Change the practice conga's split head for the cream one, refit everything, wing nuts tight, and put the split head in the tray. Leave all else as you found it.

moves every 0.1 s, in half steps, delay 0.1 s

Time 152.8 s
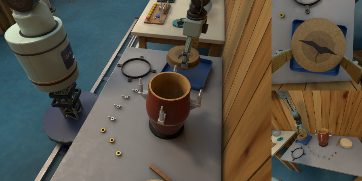C546 R561673471500600500546500589163e501486475

hold
hold
R519518488
R535538480
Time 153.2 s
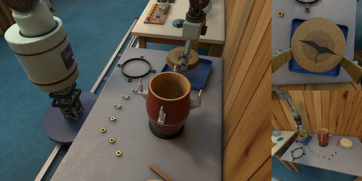C546 R561673471501600500546500589163e501487475

R536558482
R523562488
R512558493498498497500
R505550497
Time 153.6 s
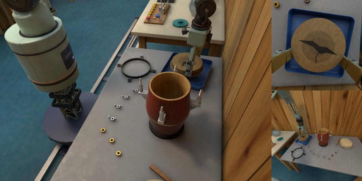C546 R567684468499600500546500589163e508499473

R500534500
R498524501
R497512499
R500504500
